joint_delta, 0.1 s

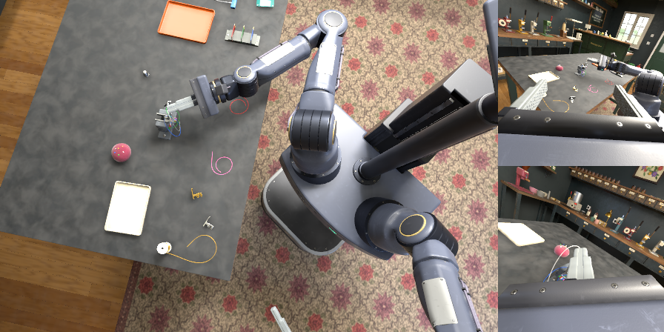R joints -34 -84 -73 138 13 -15 44, 297 -521 130, 92 -38 0, -33 -81 49, 0. L joints 5 41 9 75 58 89 74, 509 22 235, -24 -97 -7, -96 23 13, 110. Torso joints 445. Camera 374 -132 960, -14 -14 -98, -72 69 1

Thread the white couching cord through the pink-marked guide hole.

R501499491500473502520501 L501501500501500499498500 T502
